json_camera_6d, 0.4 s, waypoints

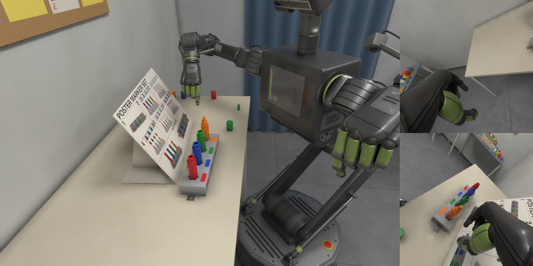R -9 -129 1006, 8 84 53, -4 54 -84, 13, tips 15 27 125, 15 67 126, 6 44 74, -10 40 66, -22 39 59. L 259 54 434, 9 84 54, 93 -26 27, 27, tips 15 -17 125, 15 -75 125, 6 -44 74, -10 -41 66, -21 -39 59. Base. Camera 599, -8 -84 -53
{"right": {"position": [-0.009, -0.129, 1.006], "rotation": [0.997, -0.044, -0.071, -0.036, 0.538, -0.842], "gripper": 0.013, "thumb": [0.015, 0.027, 0.125], "index": [0.015, 0.067, 0.126], "middle": [0.006, 0.044, 0.074], "ring": [-0.010, 0.040, 0.066], "little": [-0.022, 0.039, 0.059]}, "left": {"position": [0.259, 0.054, 0.434], "rotation": [-0.367, -0.474, 0.801, 0.926, -0.265, 0.268], "gripper": 0.027, "thumb": [0.015, -0.017, 0.125], "index": [0.015, -0.075, 0.125], "middle": [0.006, -0.044, 0.074], "ring": [-0.010, -0.041, 0.066], "little": [-0.021, -0.039, 0.059]}, "base": [0.000, 0.000, 0.000]}

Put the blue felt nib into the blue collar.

{"right": {"position": [-0.064, -0.190, 1.149], "rotation": [0.904, 0.175, -0.389, -0.421, 0.519, -0.744], "gripper": 0.013, "thumb": [0.015, 0.027, 0.125], "index": [0.015, 0.067, 0.126], "middle": [0.006, 0.044, 0.074], "ring": [-0.010, 0.040, 0.065], "little": [-0.021, 0.039, 0.059]}, "left": {"position": [0.260, 0.053, 0.434], "rotation": [-0.367, -0.473, 0.801, 0.926, -0.265, 0.268], "gripper": 0.027, "thumb": [0.015, -0.017, 0.125], "index": [0.015, -0.076, 0.125], "middle": [0.006, -0.044, 0.074], "ring": [-0.010, -0.041, 0.065], "little": [-0.021, -0.039, 0.059]}, "base": [0.000, 0.000, 0.000]}
